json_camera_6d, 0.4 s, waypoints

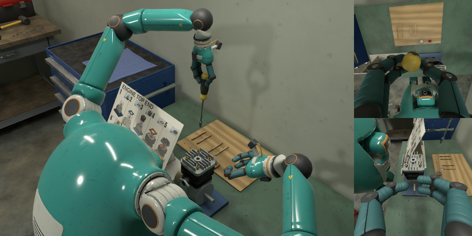R 170 149 1021, -59 10 80, 71 -41 57, 16, tips 0 -17 129, 12 16 130, -12 16 131. L 98 -136 1185, 9 74 66, 56 51 -65, 19, tips 0 19 145, 12 -23 147, -12 -12 144. Base. Camera 1017, 0 -80 -60
{"right": {"position": [0.170, 0.149, 1.021], "rotation": [-0.382, -0.908, -0.173, 0.710, -0.408, 0.573], "gripper": 0.016, "thumb": [0.000, -0.017, 0.129], "index": [0.012, 0.016, 0.130], "middle": [-0.012, 0.016, 0.131]}, "left": {"position": [0.098, -0.136, 1.185], "rotation": [0.824, -0.428, 0.372, 0.560, 0.514, -0.650], "gripper": 0.019, "thumb": [0.000, 0.019, 0.145], "index": [0.012, -0.023, 0.147], "middle": [-0.012, -0.012, 0.144]}, "base": [0.000, 0.000, 0.000]}

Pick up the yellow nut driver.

{"right": {"position": [0.170, 0.149, 1.020], "rotation": [-0.382, -0.908, -0.173, 0.711, -0.408, 0.573], "gripper": 0.016, "thumb": [0.000, -0.018, 0.129], "index": [0.012, 0.016, 0.130], "middle": [-0.012, 0.016, 0.130]}, "left": {"position": [0.073, -0.122, 1.111], "rotation": [0.836, -0.451, 0.314, 0.534, 0.531, -0.658], "gripper": 0.004, "thumb": [0.000, 0.005, 0.140], "index": [0.012, -0.004, 0.141], "middle": [-0.012, -0.011, 0.143]}, "base": [0.000, 0.000, 0.000]}
